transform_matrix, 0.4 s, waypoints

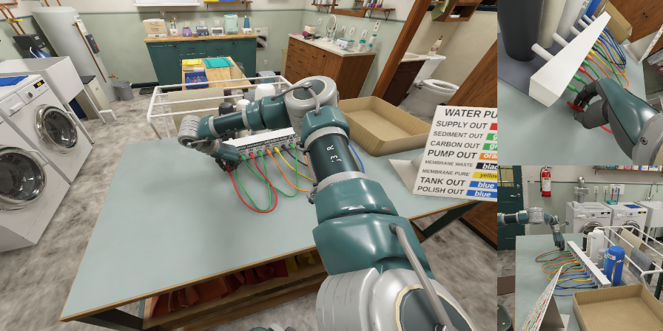R 575 -282 900, 7 2 -100, -21 -98 -4, 8, tips 14 36 123, 23 60 125, 6 59 125, -10 43 56, -22 42 51. Base. Head -36 43. Camera 122 -52 1381, 59 -43 -68, -59 -81 0
matrix: 0.975 -0.212 0.065 0.575 -0.214 -0.977 0.023 -0.282 0.059 -0.036 -0.998 0.900; gripper: 0.008; thumb: 0.014 0.036 0.123; index: 0.023 0.060 0.125; middle: 0.006 0.059 0.125; ring: -0.010 0.043 0.056; little: -0.022 0.042 0.051
base: 0.000 0.000 0.000
head: -0.627 0.749

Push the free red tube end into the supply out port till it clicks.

matrix: 0.975 -0.211 0.071 0.580 -0.213 -0.977 0.022 -0.284 0.064 -0.037 -0.997 0.899; gripper: 0.000; thumb: 0.018 0.053 0.117; index: 0.022 0.053 0.123; middle: 0.006 0.051 0.121; little: -0.021 0.041 0.052
